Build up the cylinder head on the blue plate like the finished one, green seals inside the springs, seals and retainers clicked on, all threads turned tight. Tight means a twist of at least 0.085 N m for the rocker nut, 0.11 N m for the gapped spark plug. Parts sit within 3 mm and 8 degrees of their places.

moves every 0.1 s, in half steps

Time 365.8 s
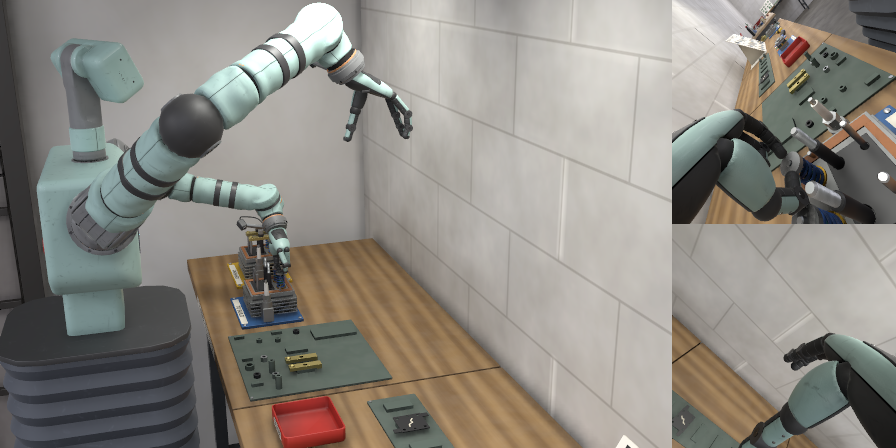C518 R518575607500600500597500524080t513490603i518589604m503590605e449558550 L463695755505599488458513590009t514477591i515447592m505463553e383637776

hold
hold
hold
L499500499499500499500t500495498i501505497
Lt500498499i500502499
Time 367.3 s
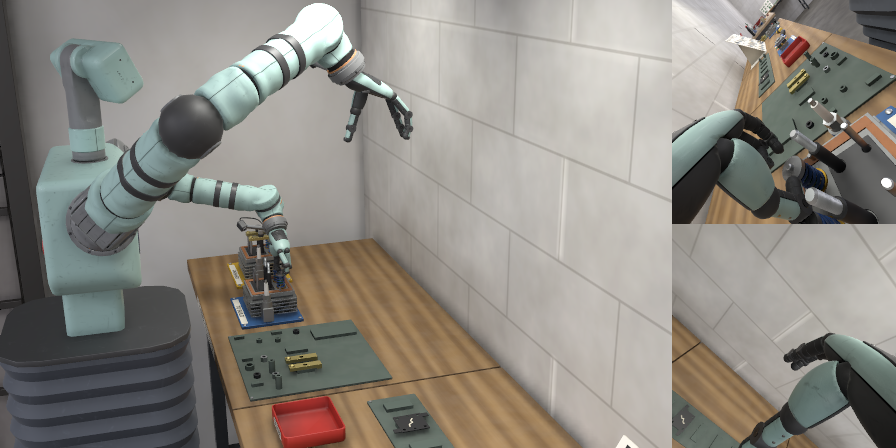C518 R518575606500600500597500524080t513490603i518589604m503590605e449558550 L463695754505599488458513590018t514482590i514439592m505464561e383638776

L497480506500502500500
L496478504504506502500
L494482500507512502500t499500500
L494480497511518503500t500496500
L496478496515520505500
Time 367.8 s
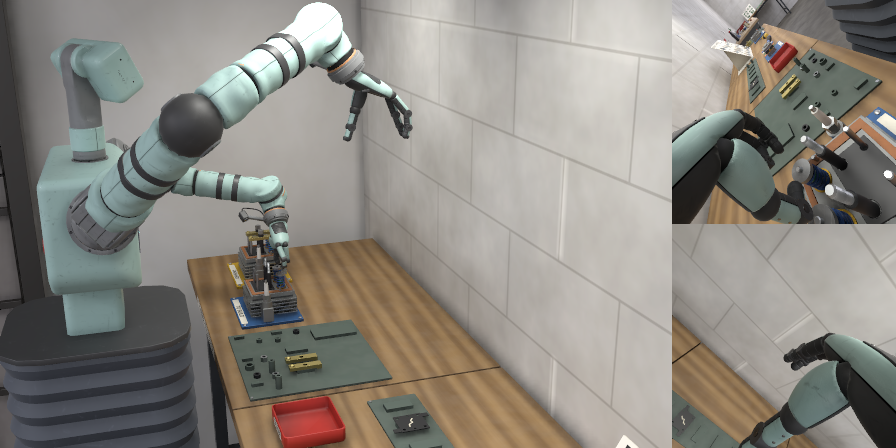C518 R518575608500600500597500524080t513490603i518589604m503590605e449558550 L462690755502600495467506594021t513485591i514439592m505464562e385634777

L496482496513516505500
L497486497508510503500
L497492497504506502500
hold
L497496500
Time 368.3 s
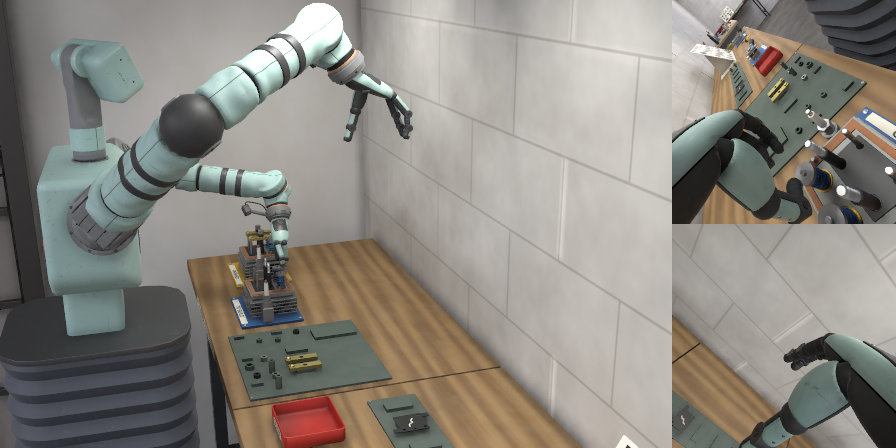C518 R518575607500600500597500524080t513490603i518589604m503590605e449558550 L462688755500600500474500597019t513483591i514439592m505464562e387631777

hold
hold
Lt501501503i500497504m500500504
Lt501508510i501488511m499497519
Lt502519513i503479513m499478536
L499498499t501523509i504478507m500458537
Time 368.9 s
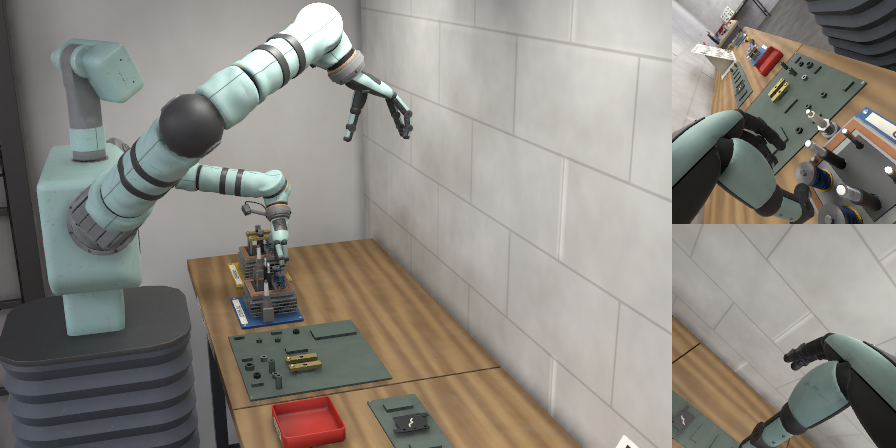C518 R518575607500600500597500524080t513490603i518589604m503590605e449558550 L462688755500600500474500597035t515491600i514426603m504461582e387631777

Lt499519503i505488502m501451524
Lt498510500i504494500m501467508
Lt498505499i502497499m501482500
Li501498500
Lm500497500
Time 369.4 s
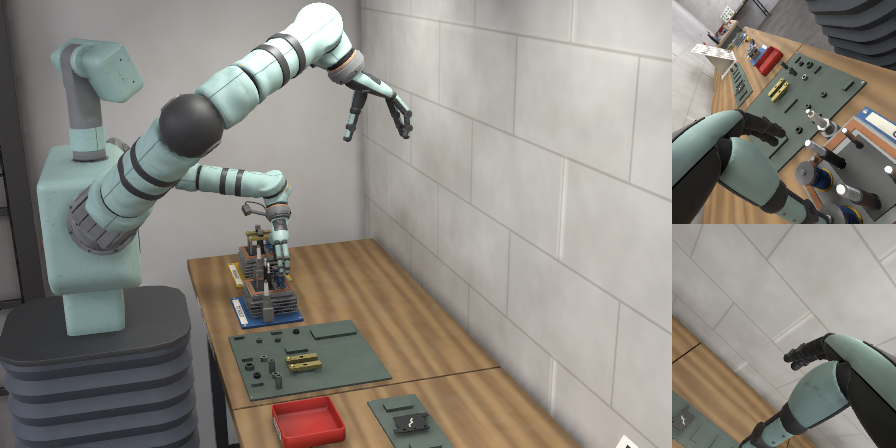C518 R518575607500600500597500524080t513490603i518589604m503590605e449558550 L462688755500600500474500597081t513510603i520411604m505411605e387631777

Lt500499500i500501500m500501500
Lt500489501i500511501m500508500
Lt500484501i500514501m500512500
Lt500485501i500514500m500512500
Lt500487500i500512500m500512500
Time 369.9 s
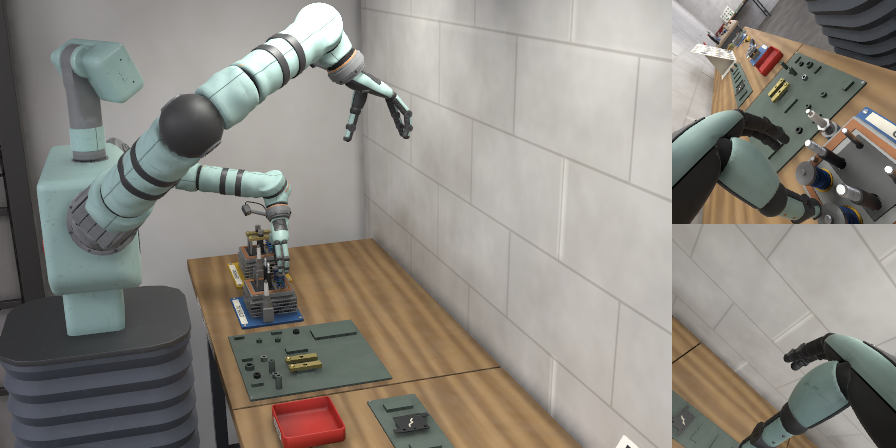C518 R518575607500600500597500524080t513490603i518589604m503590605e449558550 L462688755500600500474500597061t513496604i520425605m505421605e387631777

Lt500486500i500512500m500512500
Lt500487500i500512500m500512500
Lt500488500i500512500m500512500
Lt500490500i500512500m500512500
Lt500491500i500510500m500512500
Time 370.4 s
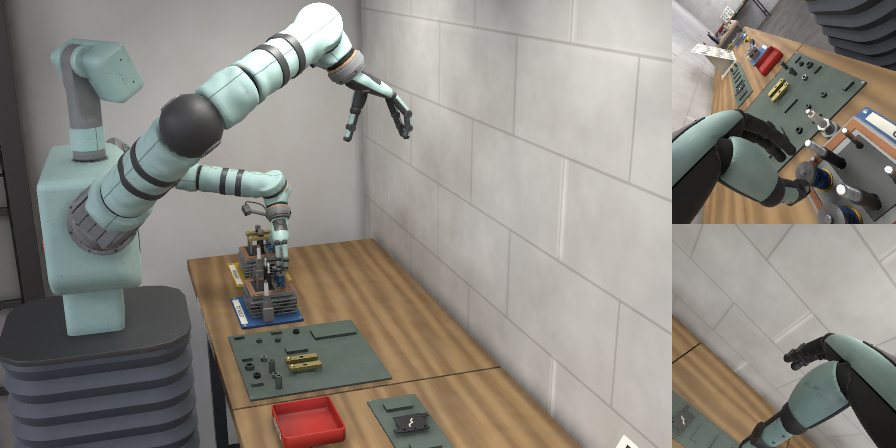C518 R518575607500600500597500524080t513490603i518589604m503590605e449558550 L462688755500600500474500597025t513479605i520443605m505440605e387631777

Lt500497500i500505500m500507500
Lt500497500i500503500m500505500
Lt500499500m500501500
Lt500492498i500505499m500504499
Lt500498500i500501500m500502500
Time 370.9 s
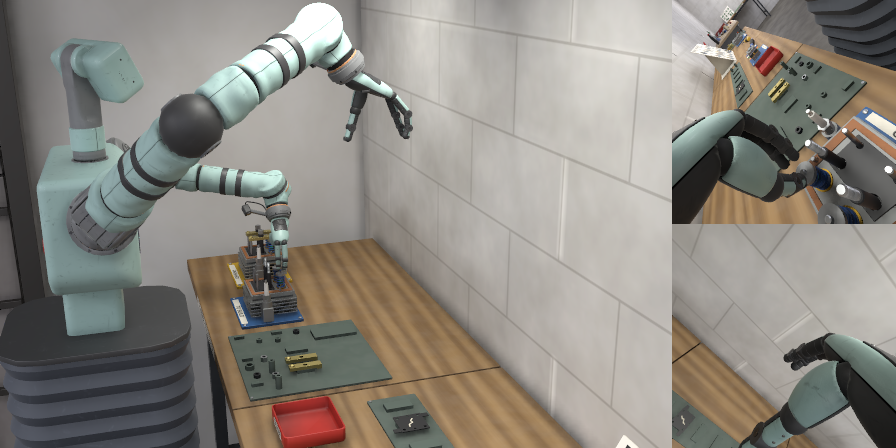C518 R518575607500600500597500524080t513490603i518589604m503590605e449558550 L462688755500600500474500597012t513473604i520450605m505448605e387631777

Lt500492498i499504499m500504499
Lt500502500i500498500m500500501
hold
Lt500504501
hold
